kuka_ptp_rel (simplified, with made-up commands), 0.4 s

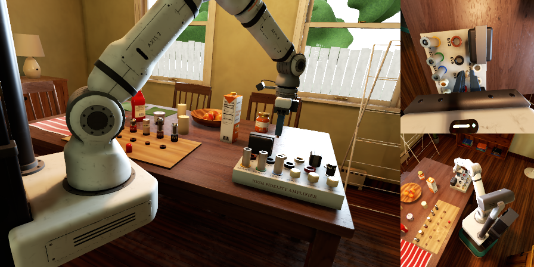R joints 15 34 92 1 55 50, 617 -152 159, 0 1 -100, 91 41 0, 11. Torso joints 437. Base. Camera -117 -536 400, 65 69 -32, 74 -67 6

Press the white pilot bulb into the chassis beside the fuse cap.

PTP_REL {A1 5.19, A2 10.95, A3 -20.05, A4 -0.04, A5 9.13, A6 -5.12}
GRIP(0.1)
